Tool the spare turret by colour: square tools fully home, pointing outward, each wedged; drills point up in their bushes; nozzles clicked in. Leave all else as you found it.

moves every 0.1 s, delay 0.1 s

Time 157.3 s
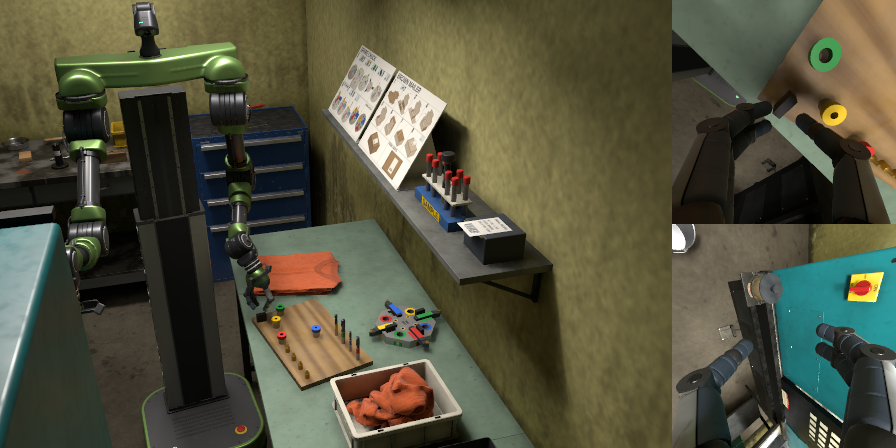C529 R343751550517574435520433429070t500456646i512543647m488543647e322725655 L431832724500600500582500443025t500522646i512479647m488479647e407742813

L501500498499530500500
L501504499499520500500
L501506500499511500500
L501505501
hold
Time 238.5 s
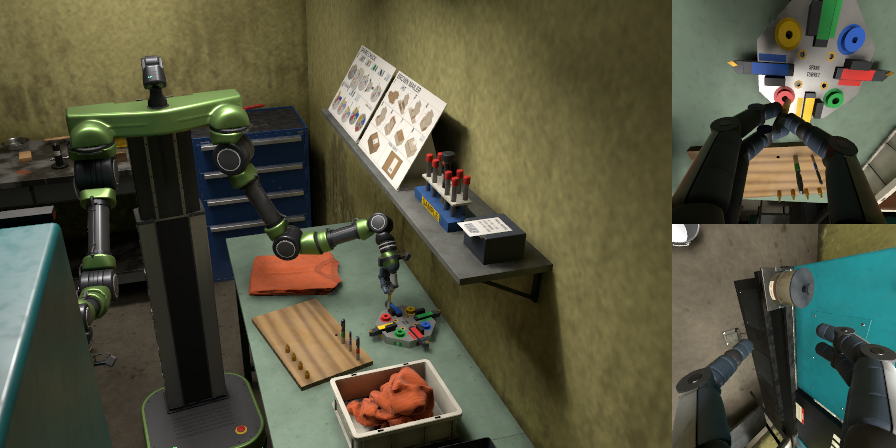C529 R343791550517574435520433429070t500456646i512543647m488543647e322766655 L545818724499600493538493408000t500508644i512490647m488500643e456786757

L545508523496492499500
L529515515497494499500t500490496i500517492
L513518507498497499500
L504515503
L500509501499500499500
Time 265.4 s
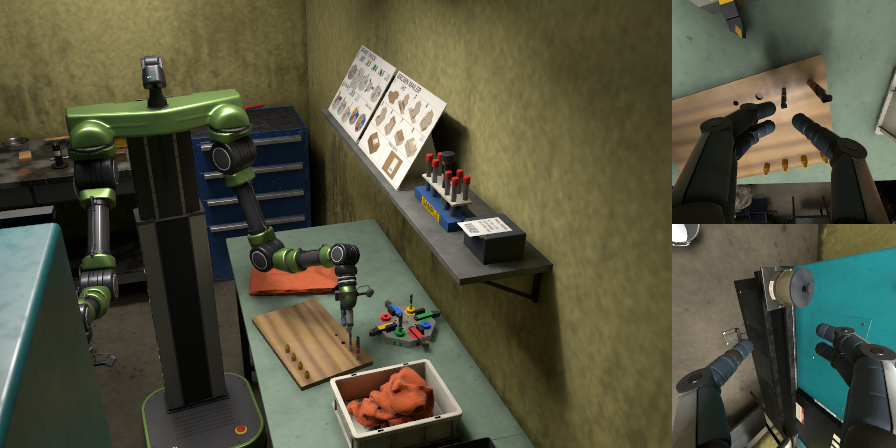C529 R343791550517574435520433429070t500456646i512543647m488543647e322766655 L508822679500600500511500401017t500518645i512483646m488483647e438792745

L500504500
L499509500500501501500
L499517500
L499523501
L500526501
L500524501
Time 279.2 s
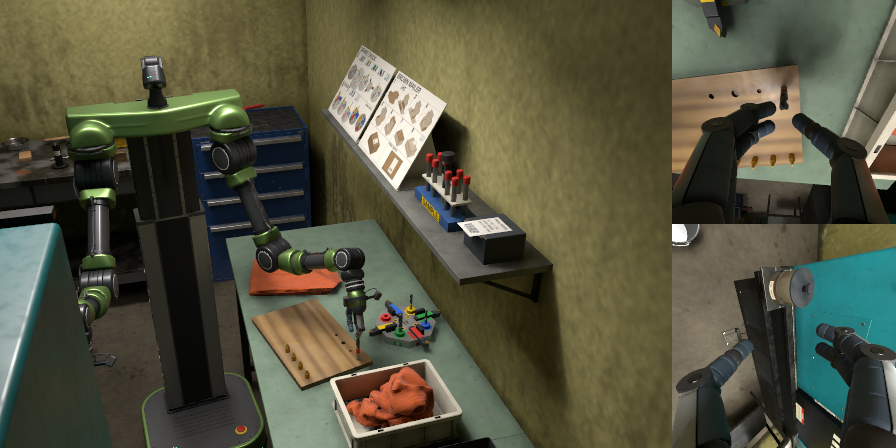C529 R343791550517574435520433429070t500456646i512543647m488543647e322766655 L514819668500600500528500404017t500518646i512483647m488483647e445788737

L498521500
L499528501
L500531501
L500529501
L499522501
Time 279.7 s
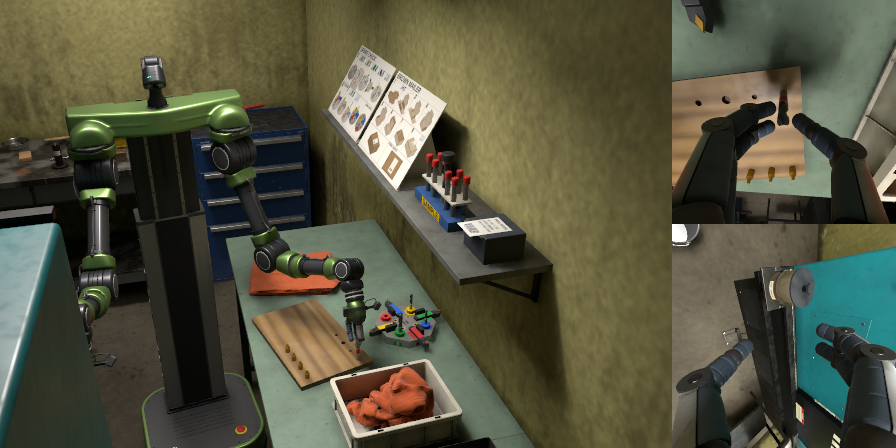C529 R343791550517574435520433429070t500456646i512543647m488543647e322766655 L514830668500600500528500404017t500518646i512483647m488483647e443789738

L499514501
hold
hold
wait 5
Lt500495500i500506500m500505500
hold
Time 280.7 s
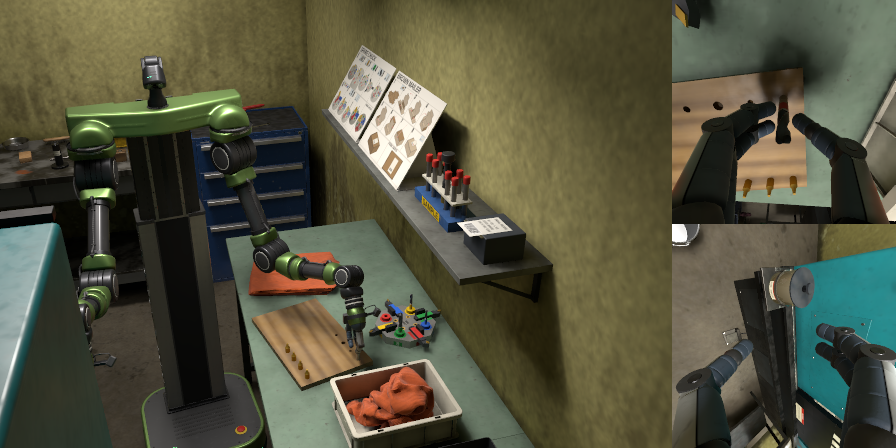C529 R343791550517574435520433429070t500456646i512543647m488543647e322766655 L514835668500600500528500404017t500518646i512483647m488483647e442789739

Lt500495500i500506500m500505500
Lt500495500i500506500m500505500
Lt500495500i500506500m500505500
Lt500500499i500501499m500505500
L499500500m500505500
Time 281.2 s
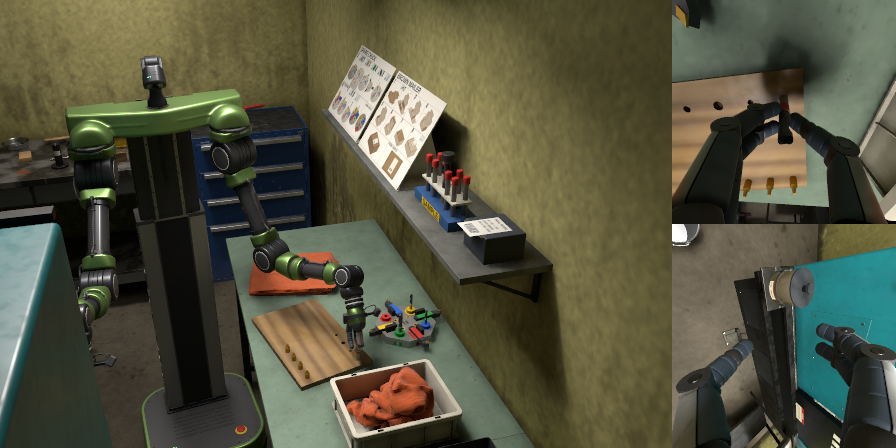C529 R343791550517574435520433429070t500456646i512543647m488543647e322766655 L514835668501600500528500404005t500512646i512489648m488490647e442789739

L499500500t500495498i500506498m500502499
L499496501t500488496i500511497m500505497
L499492501t500483493i500515495m500509495
L499482501t500484493i500517493
L500473502500499500500i500519492
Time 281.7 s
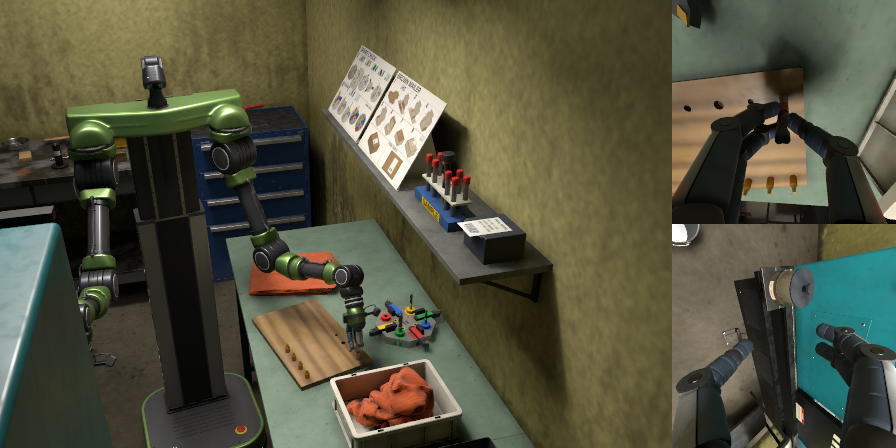C529 R343791550517574435520433429070t500456646i512543647m488543647e322766655 L514834668500600500528500404000t500509645i512488648m488497644e442789739

L502469506499498500500t500487494
L505472514499497500500i500520491
L512481527497495500500
L518490541497492500500
L525497555496489500500
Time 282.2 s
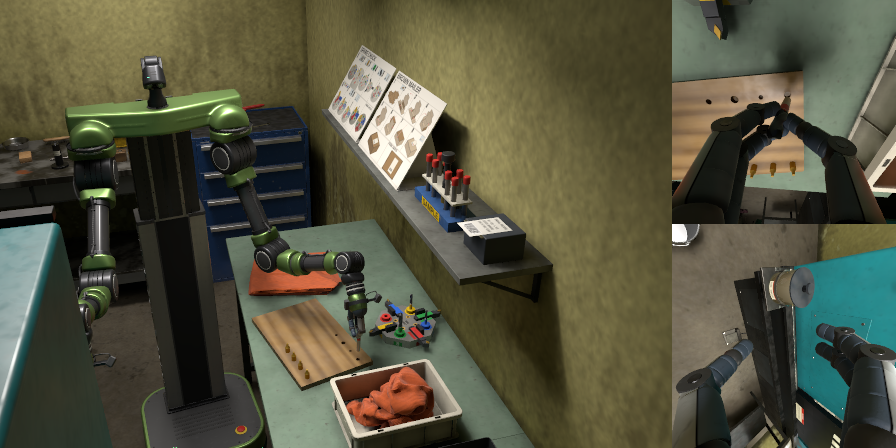C529 R343791550517574435520433429070t500456646i512543647m488543647e322766655 L516823672501600498531498405000t500507644i512488648m488499643e443789740

L529498562496487499500
L530499566496486500500
L530499567496486500500
L530499567496486500500
L529499564496487500500t500489495i500521490
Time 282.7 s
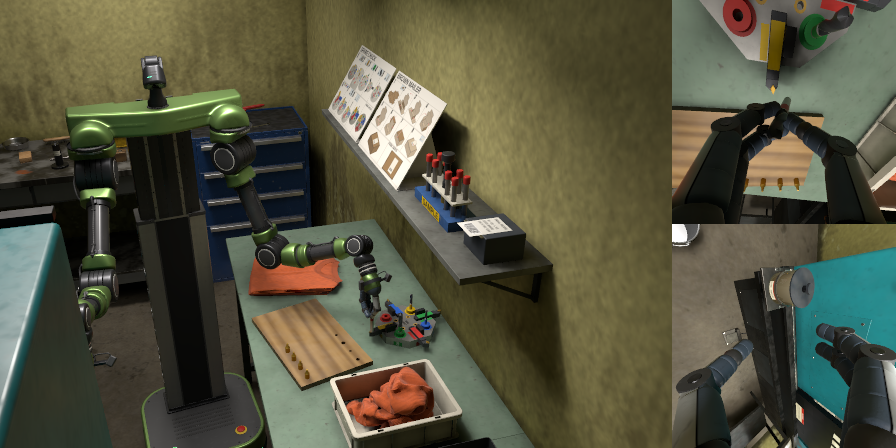C529 R343791550517574435520432429070t500456646i512543647m488543647e322766655 L529822698501600492549492413000t500507644i512488648m488499643e442791750

L526499556496489500500
L520500545497491500500
L513503530498494500500
L507506517500496500500
L502505508
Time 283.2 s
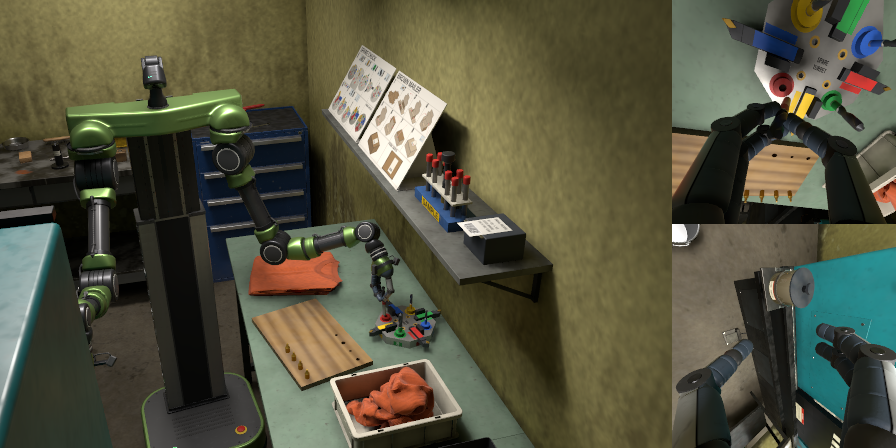C529 R343791550517574435520432429070t500456646i512543647m488543647e322766655 L540823721503599486562488423000t500508644i512488648m488499643e445791757

L500502503
hold
hold
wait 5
L499500500501500499500
L500501498504499499500
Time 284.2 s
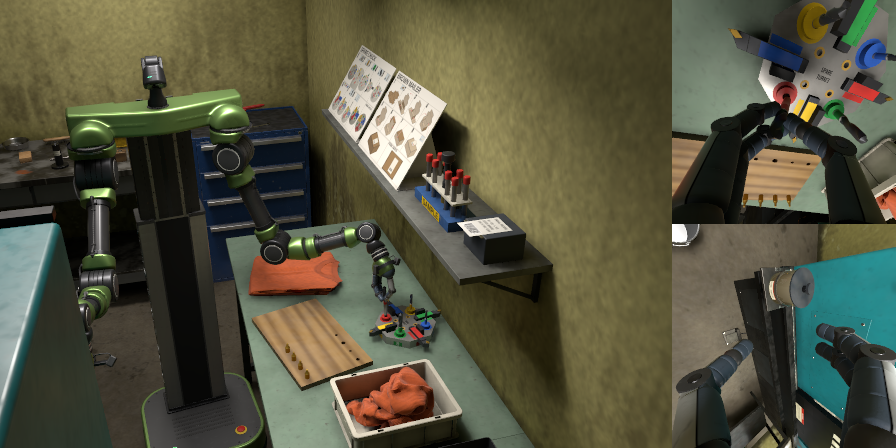C529 R343791550517574435520433429070t500456646i512543647m488543647e322766655 L540825723503599487563488424000t500508644i512488648m488499643e445791758

L500503498505499499500t500490496i500522489
L500504498
L499504501
hold
L498500503
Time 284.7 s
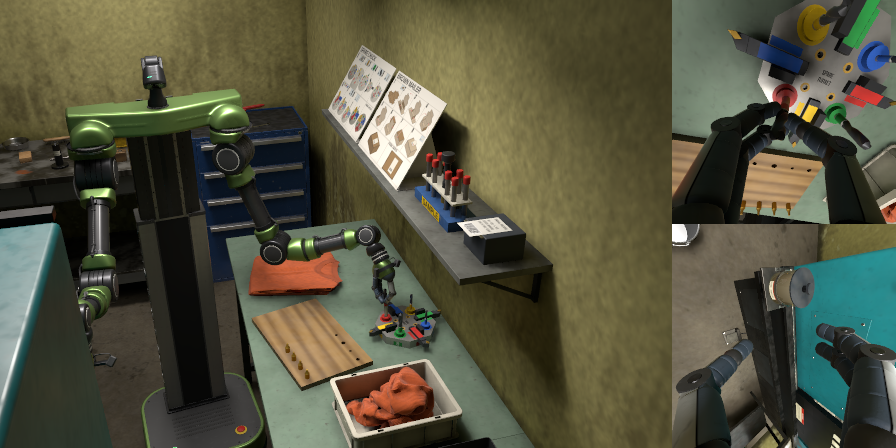C529 R343791550517574435520433429070t500456646i512543647m488543647e322766655 L541826722504600492564491424000t500508645i512488648m488499643e445791757

L498499504
L499499503501500500500
L499500501503500500500
L500500498506500500500
L500501496508500501500
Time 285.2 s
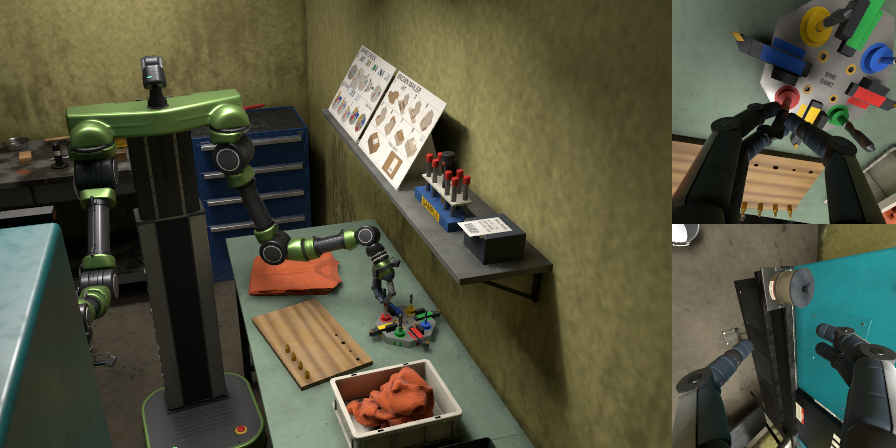C529 R343791550517574435520433429070t500456646i512543647m488543647e322766655 L541827723504600493564492424000t500508645i512488648m488499643e444791757

L500501494510500502500
L500502494510500502500
L500502493510500502500
L500502494509500501500
L500503494508500501500
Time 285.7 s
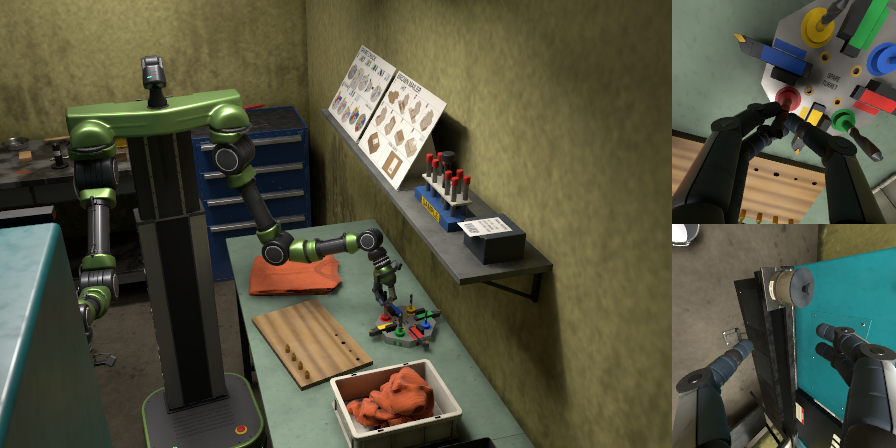C529 R343791550517574435520433429070t500456646i512543647m488543647e322766655 L541828720502600507564504423000t500508645i512489648m488499643e447790753

L500503495507500501500
L500504496
L500504498
L499505500
L499505500
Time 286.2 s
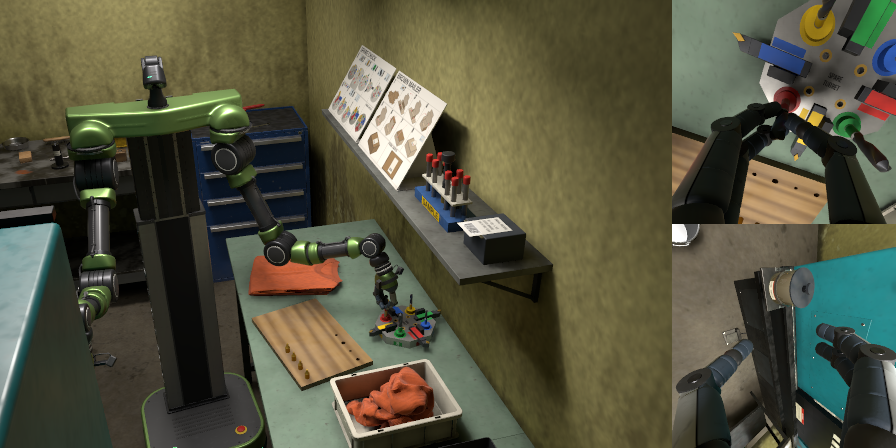C529 R343791550517574435520433429070t500456646i512543647m488543647e322766655 L541830718500599516564512424000t500508645i512489648m488500643e449789751

L499506501
L499506500
L499506501
L499506501
L499506501
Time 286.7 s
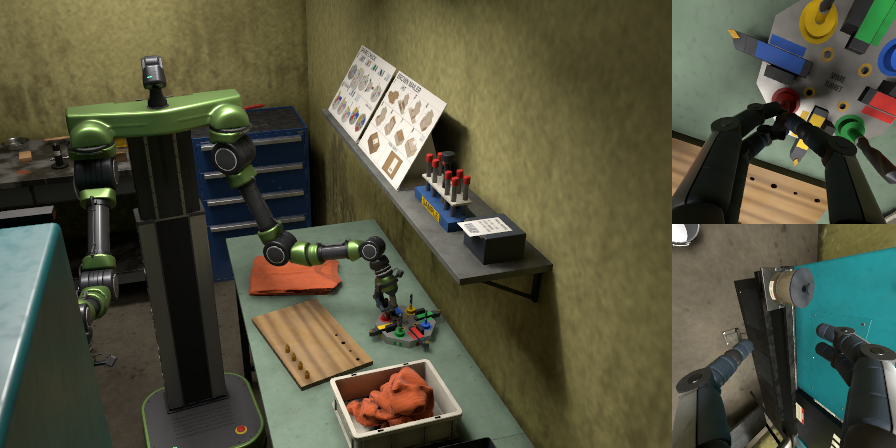C529 R343791550517574435520433429070t500456646i512543647m488543647e322766655 L541833718500599516564512424000t500508645i512489648m488500643e449789751

L499505500
hold
hold
hold
hold
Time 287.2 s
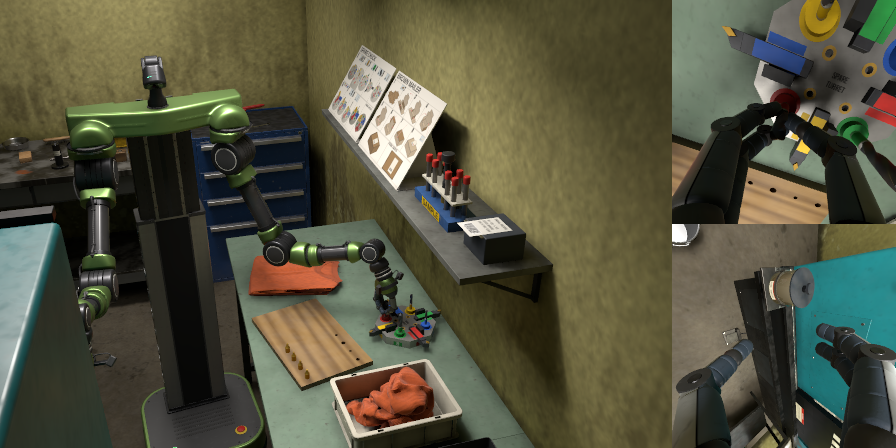C529 R343791550517574435520432429070t500456646i512543647m488543647e322766655 L541835718500599516564512424000t500508645i512489648m488500643e449789751

L499500501t500493498i500515494m500502499
Lt500498500i500504499m500501500
Lt500501500i500499500m500499500
Lt500502500i500498500m500497500
Lt500504499i500497499m500496500
Lt500506500i500496499m500493501
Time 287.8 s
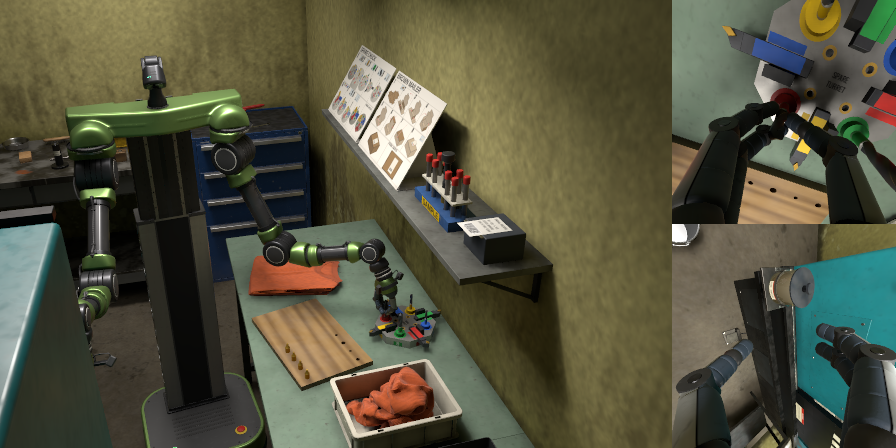C529 R343791550517574435520433429070t500456646i512543647m488543647e322766655 L541835718500599516564512424001t500510645i512486649m488498643e449789751

Lt500508500i500495499m500489502
Lt500506500i500497499m500489502
Lt500503500i500499499m500492502
Lt500503500i500499499m500493501
L499496501m500495501
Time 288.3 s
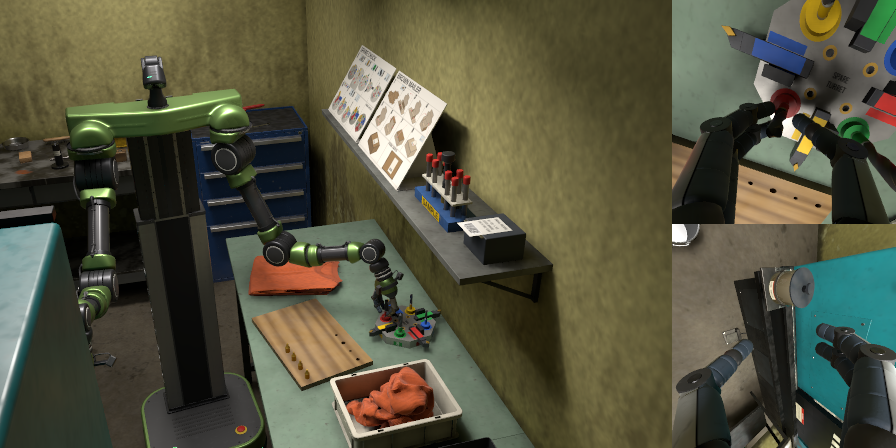C529 R343791550517574435520433429070t500456646i512543647m488543647e322766655 L541835718500599516564512424016t500518645i512482647m488486646e449789751

L499491501i500499500
L499480500
L498470500
L492465497499502500500
L484468494499504501500
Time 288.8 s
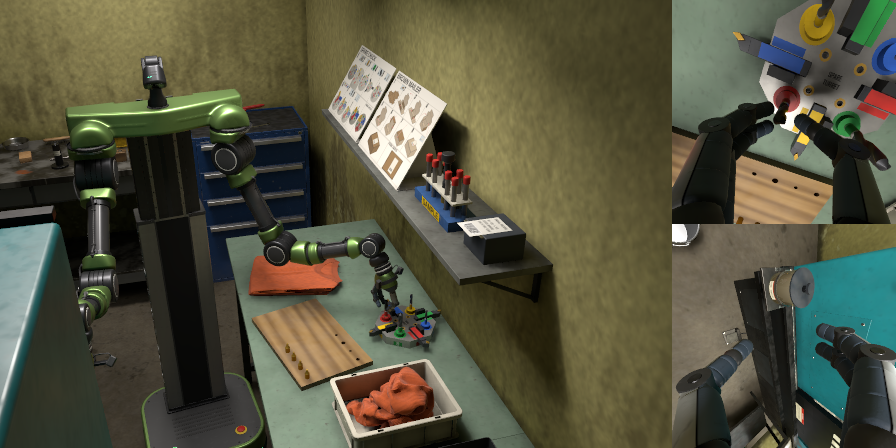C529 R343791550517574435520433429070t500456646i512543647m488543647e322766655 L541828718500599516564512424021t500520645i512481647m488482646e449789751

L469478486498508501500
L455488480498512502500
L442495474497515502500
L434498471497517503500
L430499469496517503500
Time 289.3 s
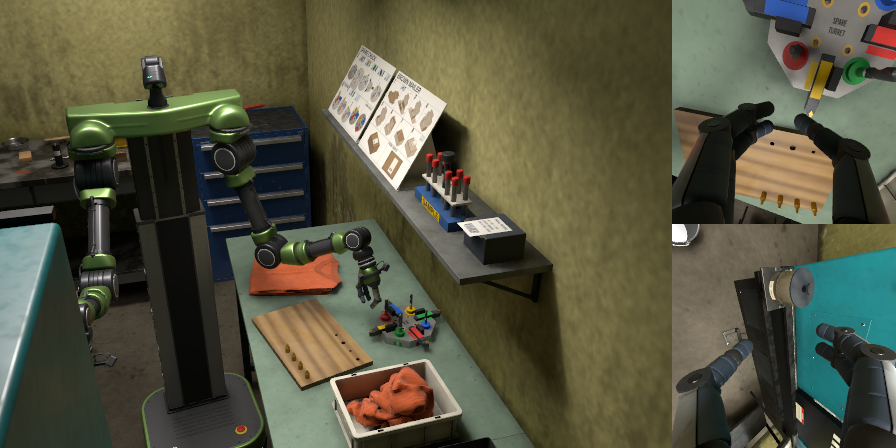C529 R343791550517574435520433429070t500456646i512543647m488543647e322766655 L524821710501599512551510414021t500520645i512481647m488482646e442792751

L430499469496517503500
L430499469496518502500
L430500469496518502500
L430501468496518502500
L431503468496518502500
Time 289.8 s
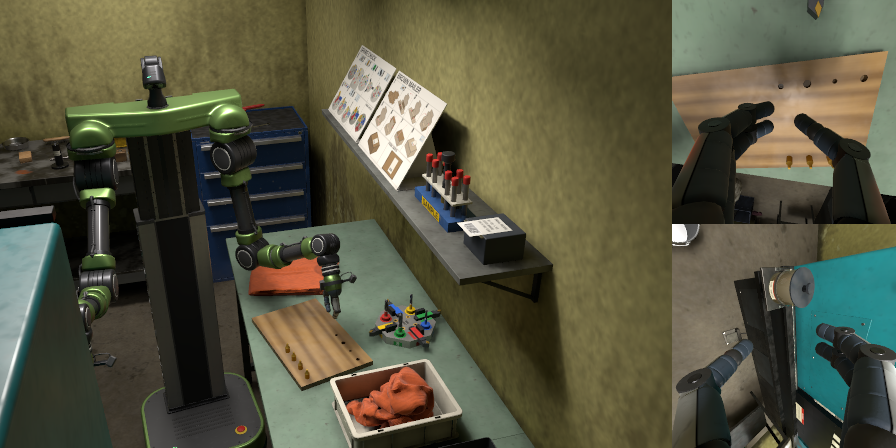C529 R343791550517574435520433429070t500456646i512543647m488543647e322766655 L493821696501600507525506403021t500520645i512481647m488482646e424796755

L431510469496518502500
L433520470496517501500
L441529474496515501500
L452533479497512501500
L468527486497508501500
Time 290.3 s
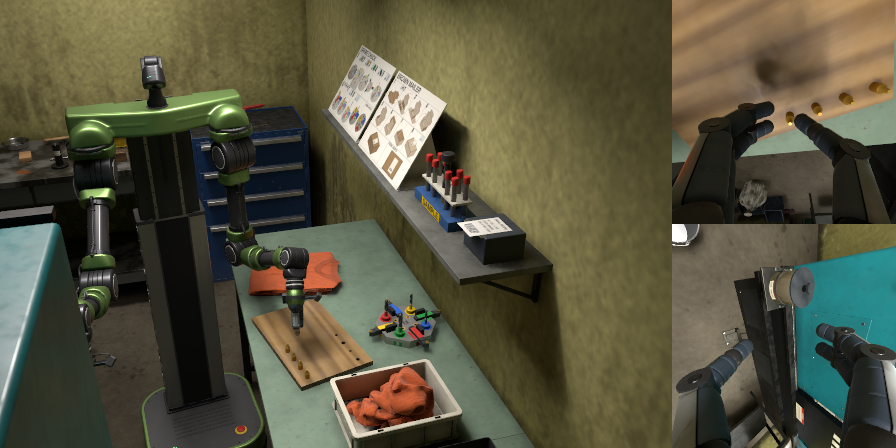C529 R343791550517574435520433429070t500456646i512543647m488543647e322766655 L464828682501600502499502400021t500520645i512481647m488481646e413797763

L482519492498505501500
L492509497
hold
hold
hold
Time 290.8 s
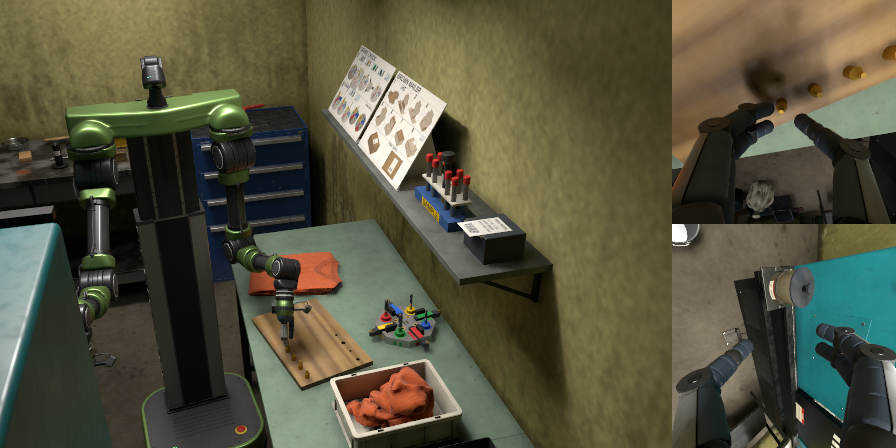C529 R343791550517574435520433429070t500456646i512543647m488543647e322766655 L457835679500600500493500400021t500520645i512481647m488481646e410797767

hold
L500504500
L500509499
L500516500
L500519500
L500518501
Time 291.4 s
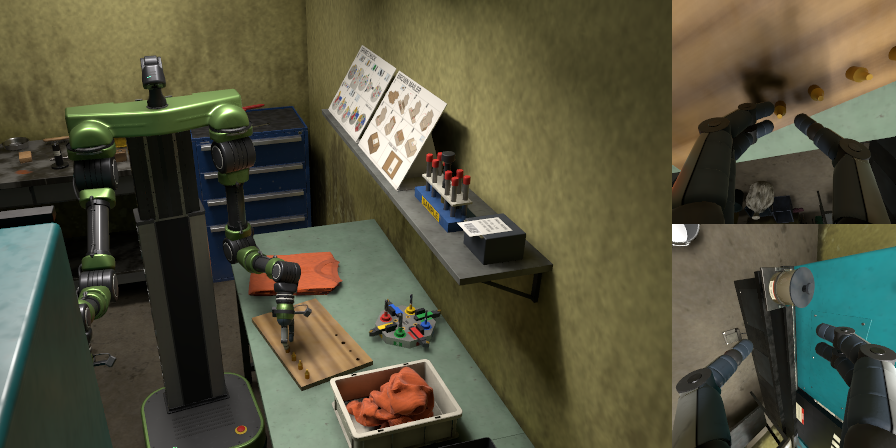C529 R343791550517574435520433429070t500456646i512543647m488543647e322766655 L457838679500600500493500400021t500520645i512481647m488481646e410797767

L500513501
L500507501
L499503501
hold
hold
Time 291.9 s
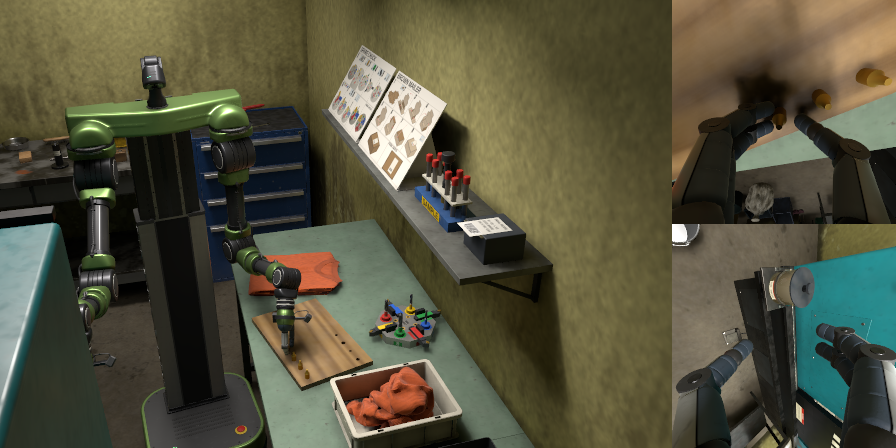C529 R343791550517574435520433429070t500456646i512543647m488543647e322766655 L457843679500600500493500400021t500520645i512481647m488481646e410797768

L500499501
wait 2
Lt500496500i500505500m500505500
hold
L500499502t500496500i500505500
Lt500496500i500505500m500505500
Lt500496500i500505500m500505500
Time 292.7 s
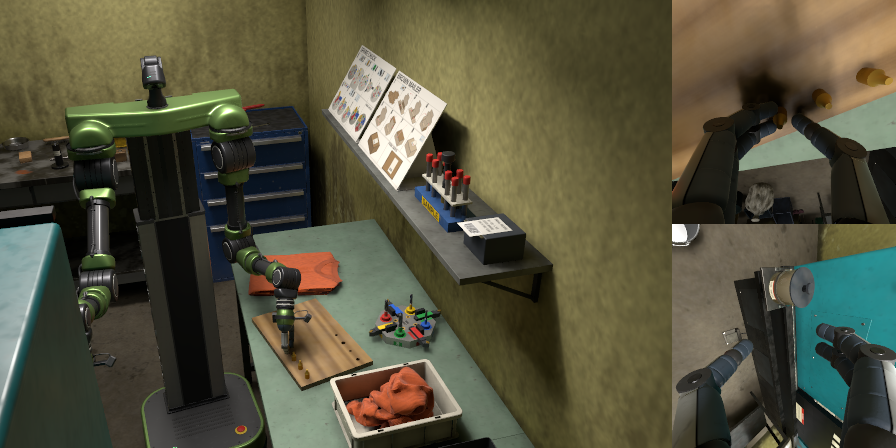C529 R343791550517574435520433429070t500456646i512543647m488543647e322766655 L457843679500600500493500400014t500517645i512485647m488486647e409797768

L500500501t500496500
Lt500501500i500501500m500501500
Lt500497498i500503498m500503498
Lt500493497i500506497m500506497
Lt500490496i500508497m500507497
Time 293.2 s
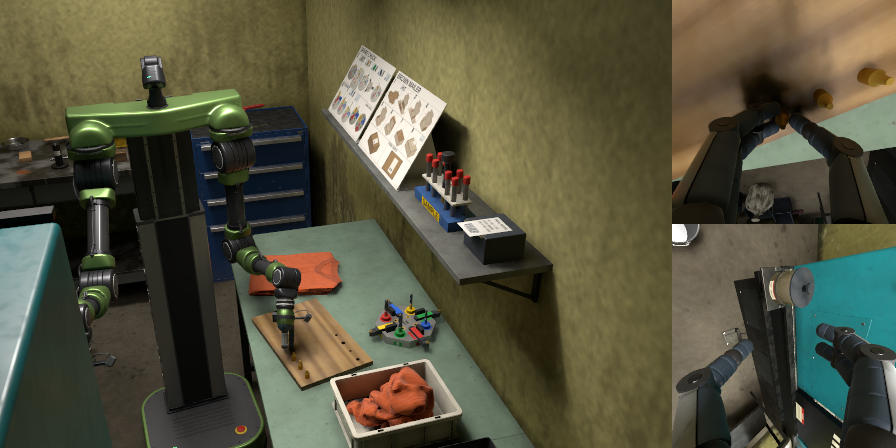C529 R343791550517574435520433429070t500456646i512543647m488543647e322766655 L457843679500600500493500400008t500514645i512489647m488489647e409797768

Li500507497
Lt500490496i500509497m500508497
L500496501t500484492i500514494m500513494
L501490501t500483491i500515493m500514493
L506478503500499500500i500515493m500514494
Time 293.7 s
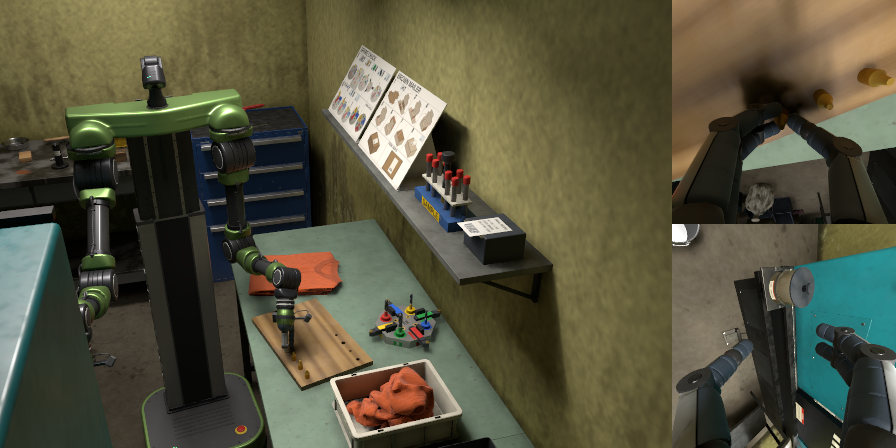C529 R343791550517574435520433429070t500456646i512543647m488543647e322766655 L457843679500600500493500400004t500511644i512490646m488490646e409797768

L513466506500497500500t500484492i500516493
L528455512500493500500
L543449518500490500500m500514494
L558447524500487500500
L567450529500485500500
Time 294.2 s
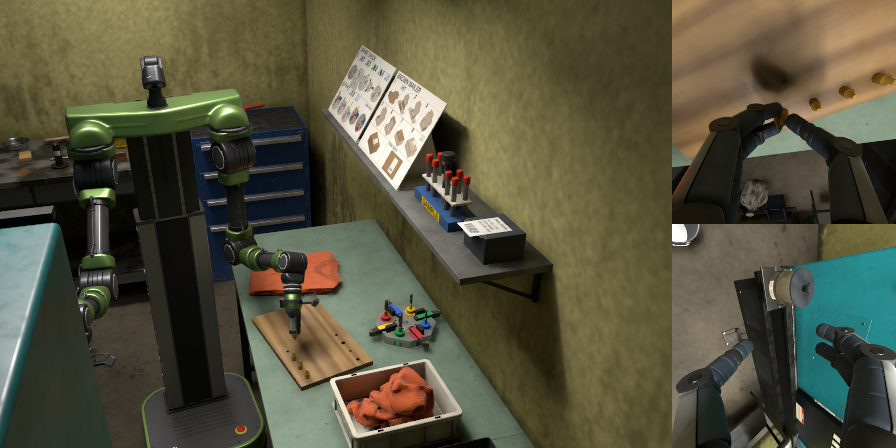C529 R343791550517574435520433429070t500456646i512543647m488543647e322766655 L466828682500600499500499400003t500510643i512490646m488491646e412797764

L572461531501483500500
L574474531501483500500
L574486531501483499500
L574494531502483499500
L574498531503482498500
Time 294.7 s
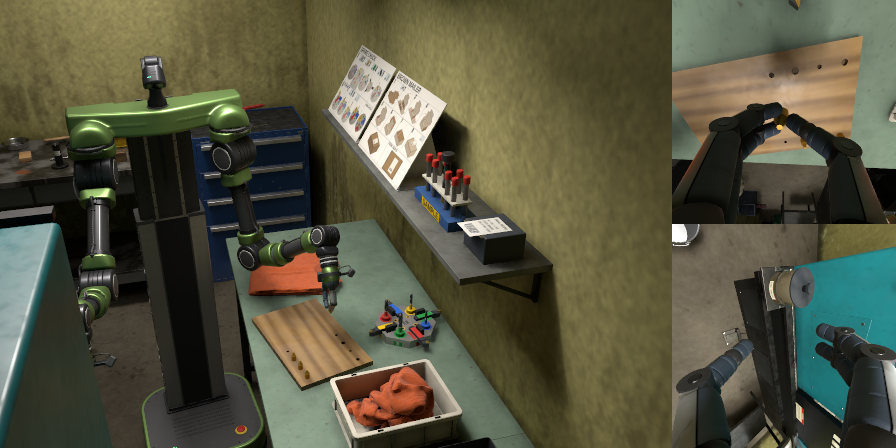C529 R343791550517574435520433429070t500456646i512543647m488543647e322766655 L494813694499600499522500403003t500510643i512490646m488491646e428795754

L574499531504482497500
L573500531505483495500
L573502530506483494500
L573511530507483494500
L572522529507483493500
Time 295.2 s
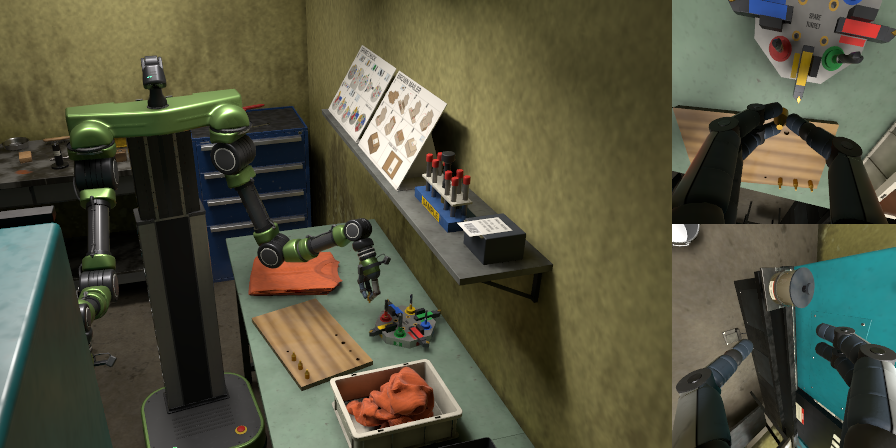C529 R343791550517574435520433429070t500456646i512543647m488543647e322766655 L530812708503600506550503413003t500510643i512490646m488491646e446790750

L566536527507484493500
L558545524506486493500
L542548517506490493500
L526545511505494494500
L511534505t500485493i500517492
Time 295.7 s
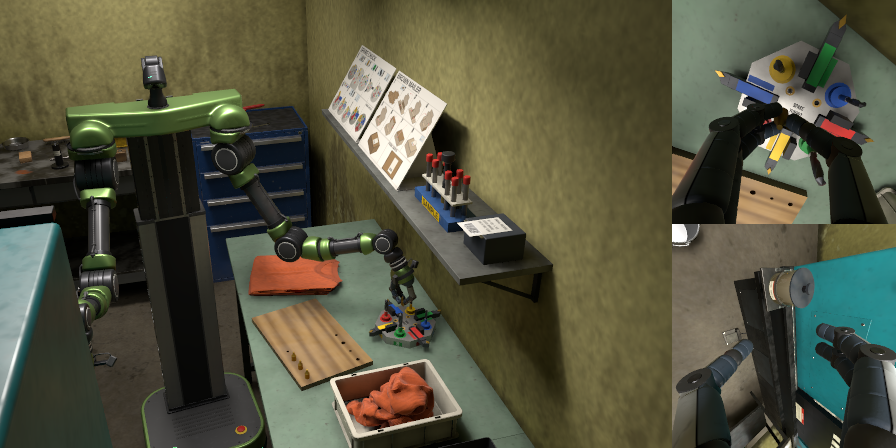C529 R343791550517574435520433429070t500456646i512543647m488543647e322766655 L559827720509598517569506428003t500510643i512490646m488491646e460783749

L503521501502499497500
L500509500
hold
hold
hold
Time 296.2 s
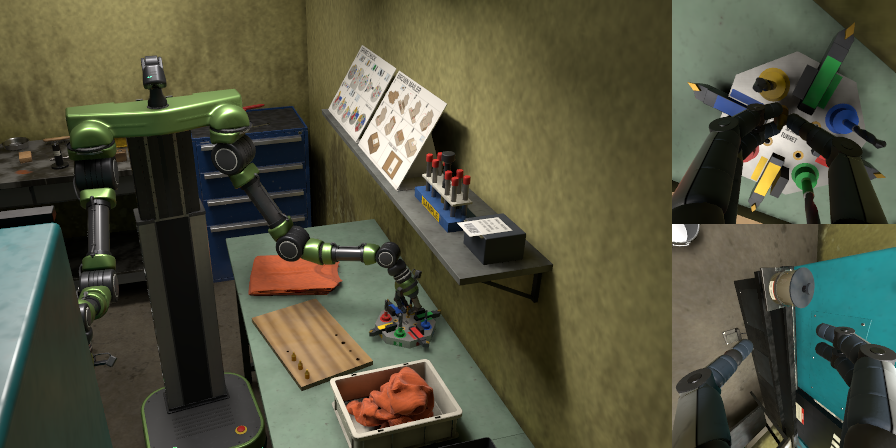C529 R343791550517574435520433429070t500456646i512543647m488543647e322766655 L562837721512597520571506430003t500511643i512490646m488491646e461783748

hold
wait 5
L499499500
L498501499503500499500
L497502498505499498500
L497504499
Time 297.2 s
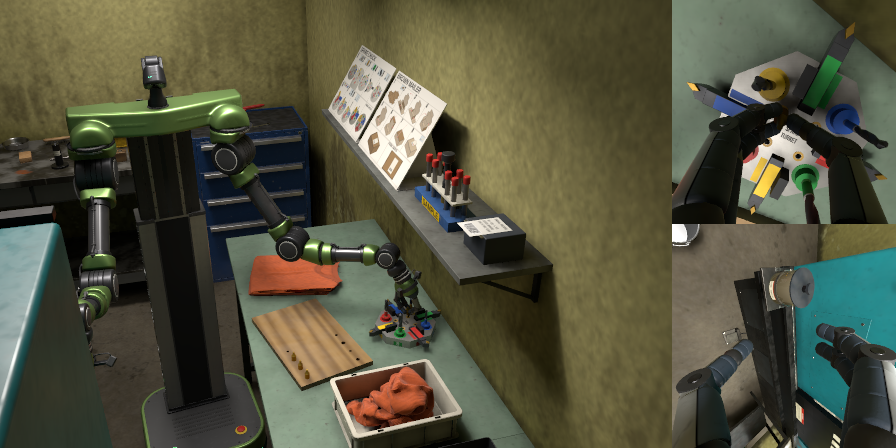C529 R343791550517574435520433429070t500456646i512543647m488543647e322766655 L562837721512597521571507430003t500511643i512490646m488491646e460783748

L498504500503500499500
L498504500
hold
L497501499
L497501499499500500500t500486494
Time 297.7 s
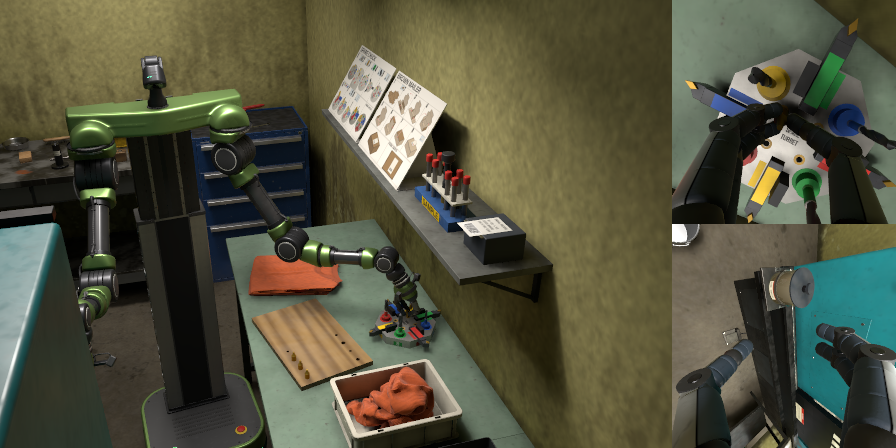C529 R343791550517574435520432429070t500456646i512543647m488543647e322766655 L562839720514596526571509430003t500511643i512490646m488491646e460783747

L498501500498500502500
L499501501496500504500
L501501503493500507500
L502501504491500509500
L503502505490500510500
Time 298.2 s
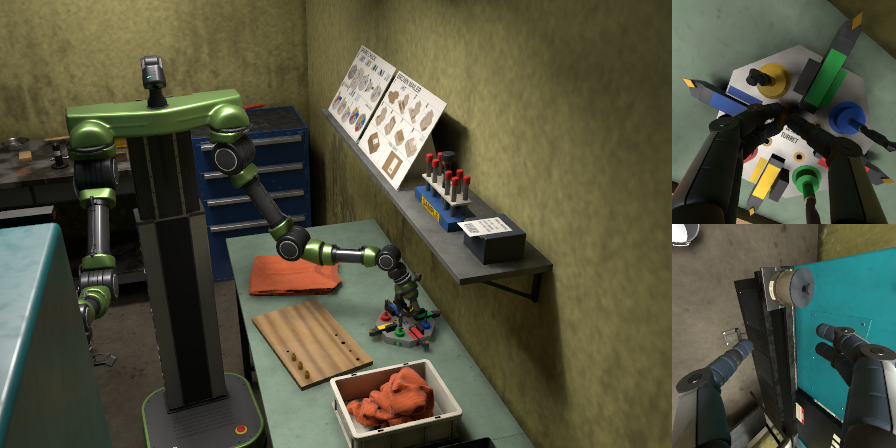C529 R343791550517574435520432429070t500456646i512543647m488543647e322766655 L562839720509597521571509430003t500511644i512490646m488491646e461782747

L503503505490500510500
L502504504493500507500
L500504503496500504500
L499506502
L498508502
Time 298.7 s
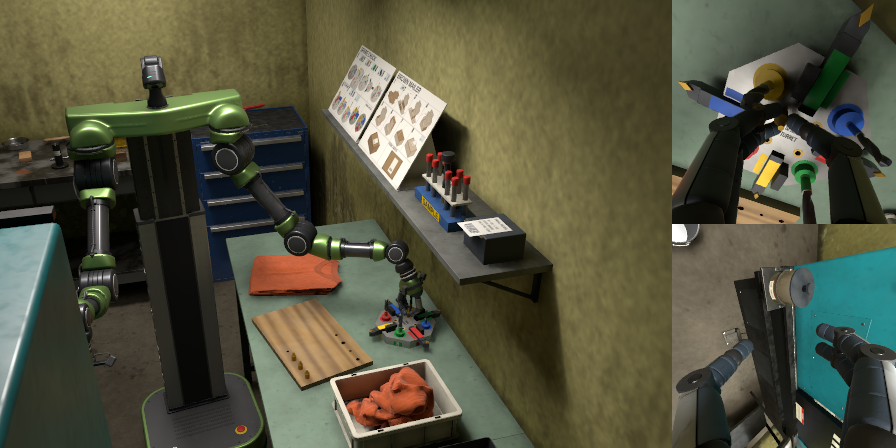C529 R343791550517574435520432429070t500456646i512543647m488543647e322766655 L563839721498599510570508429003t500511644i512490646m488491645e468778749

L498509502
L498510502
L498511502
hold
L501500501500500500500t500483492i500514494
hold
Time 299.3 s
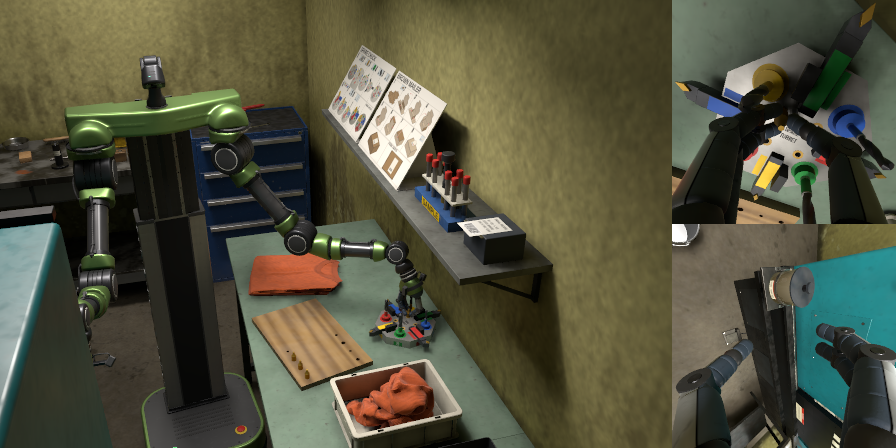C529 R342791550517574435520432429070t500456646i512543647m488543647e322765655 L563840721499599510570508429002t500511643i512490645m488492645e468778749

hold
L500501501
hold
hold
L499501501503500503500t500481490i500518492m500517492
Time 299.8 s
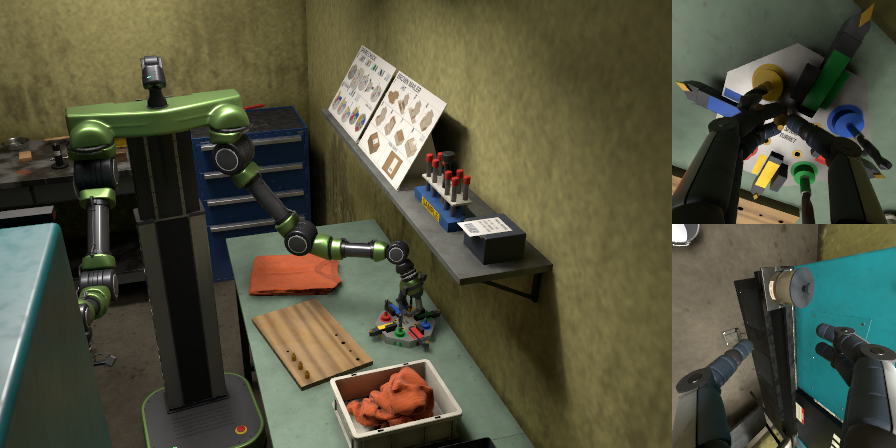C529 R343791550517574435520432429070t500456646i512543647m488543647e322766655 L563840721498599510570508429003t500510643i512490646m488491645e468778749

L499502501505500506500t500474484i500524488m500522488
L498507501505500506500t500473483i500525487m500523488
L496513502
L495516503t500475485
L493519503
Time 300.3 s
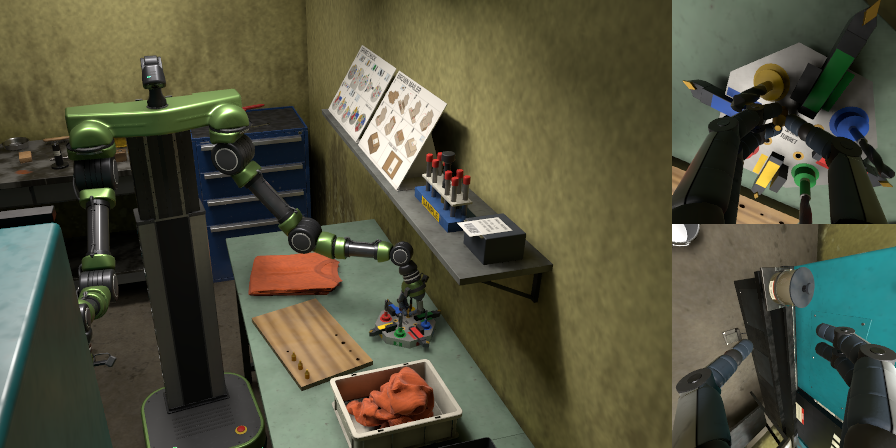C529 R343791550517574435520432429070t500456646i512543647m488543647e322765655 L563840721493599515569516430001t500509642i512489646m488492645e472775747

L493521503t500475485m500522488
L493522503
L494520503
hold
hold
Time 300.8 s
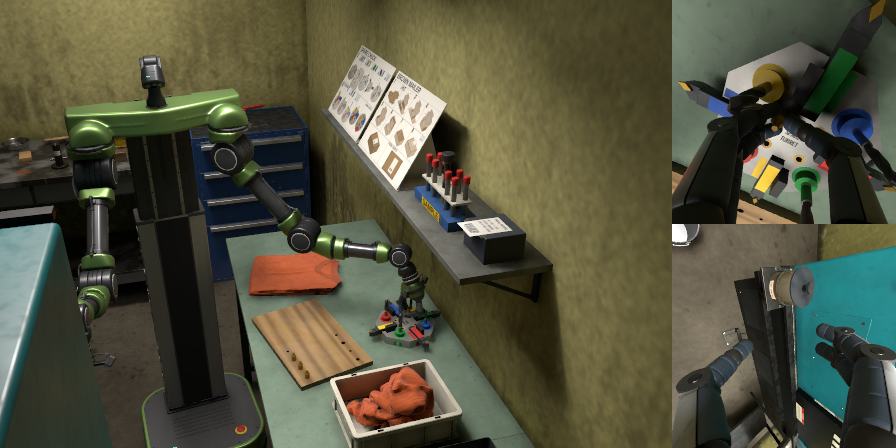C529 R342791550517574435520432429070t500456646i512543647m488543647e322765655 L563841721494599515569515430000t500507641i512488646m488492645e472775747

hold
L494515503
L496511503
L497507502
L498504502
L498503502
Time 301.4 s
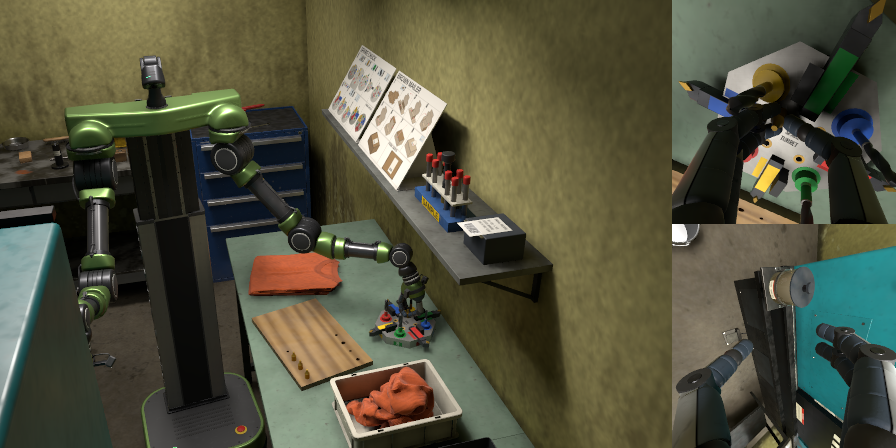C529 R343791550517574435520433429070t500456646i512543647m488543647e322765655 L563841721493599515569516430000t500507641i512488646m488492645e472774747

hold
hold
L497500503491500496500t500482491i500520491m500517492
L497497505484500492500t500494498i500507498m500506498
L497495505485500492500t500501500i500499500m500499500
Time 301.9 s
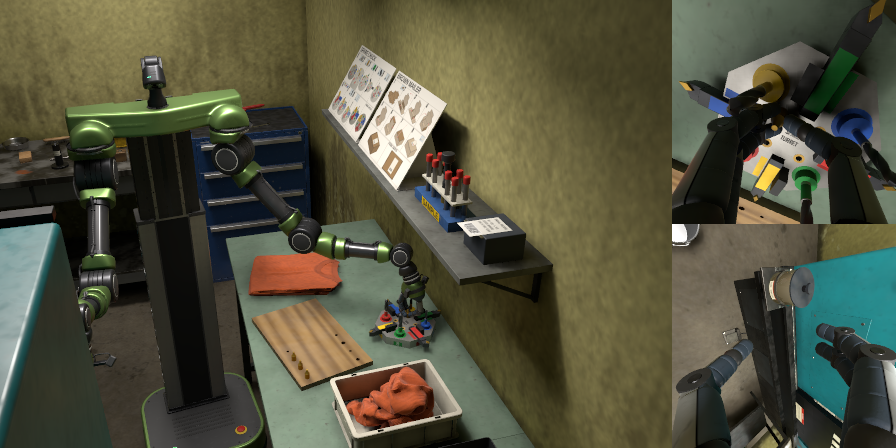C529 R343791550517574435520433429070t500456646i512543647m488543647e322766655 L563841721493599515569516430000t500507641i512488646m488492645e471775748

L498494504t500501499i500498500m500498500
hold
hold
hold
Lt500498499i500502499m500501499
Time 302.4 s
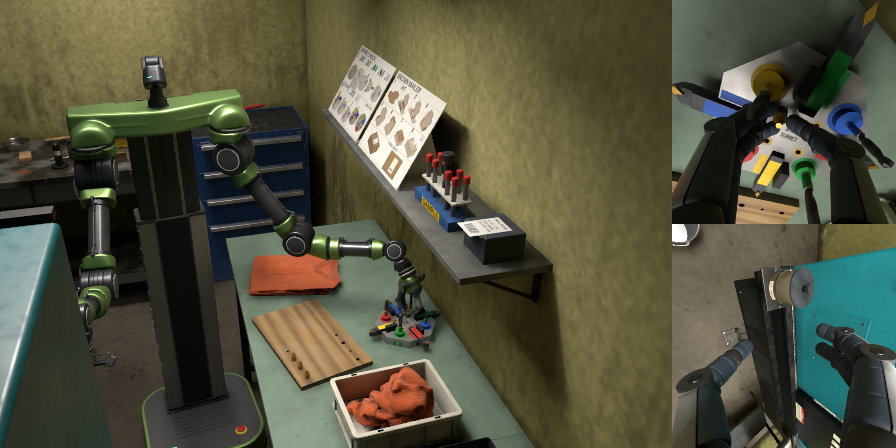C529 R343791550517574435520433429070t500456646i512543647m488543647e322766655 L563840722500600500570500428006t500511641i512485647m488489646e466780752

L499498501
Lt500508506i500501500m500496500
Lt500510507m500493500
Lt500509507m500491500
Lt500503502m500495500
Lt500499499m500501500
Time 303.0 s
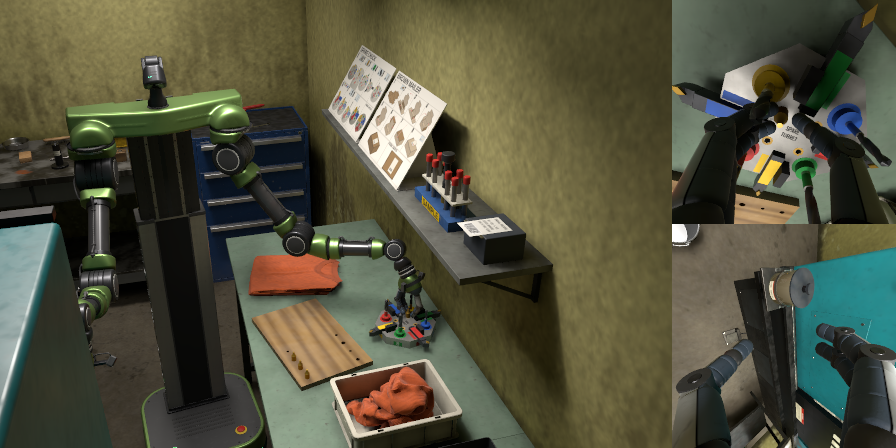C529 R343791550517574435520433429070t500456646i512543647m488543647e322766655 L563839722500600500570500428017t500519647i512486647m488483646e466780752

Lt500495496m500504500
Lt500496497
Lt500498499
Li500499500
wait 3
Li500501500
L498499500
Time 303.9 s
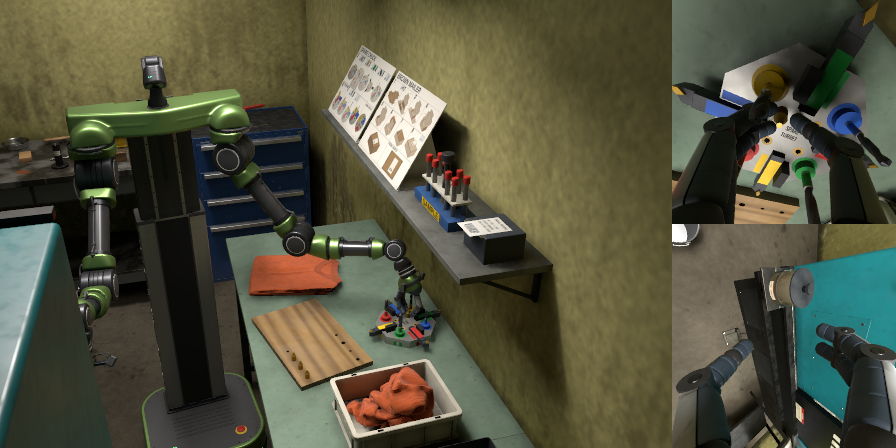C529 R343791550517574435520433429070t500456646i512543647m488543647e322766655 L563840722500600500570500428013t500515645i512485647m488485646e466780752

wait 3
L498495501
L498490501i500501499
L498477500
L497465499
L491454496500501500500i500499500m500501501
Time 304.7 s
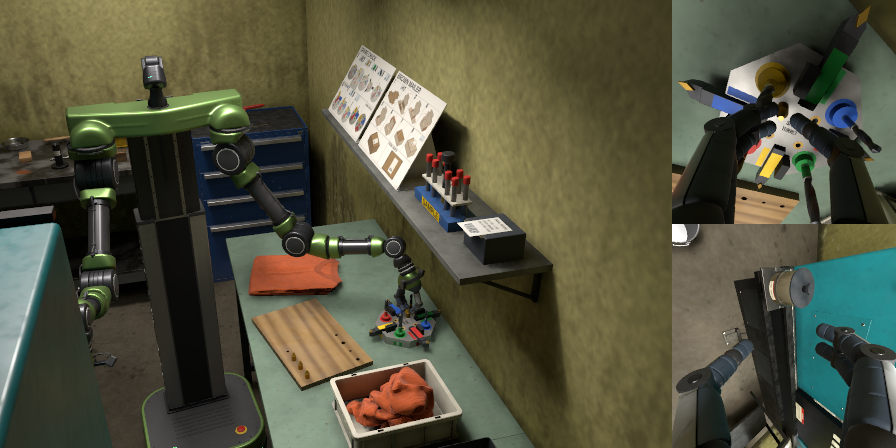C529 R343791550517574435520433429070t500456646i512543647m488543647e322766655 L562835722500600500570500428012t500515645i512486646m488485646e465780752

L481451491500503500500
L464456482500507500500i500499501
L450466474500510500500
L438480468500512501500
L432490465500513501500
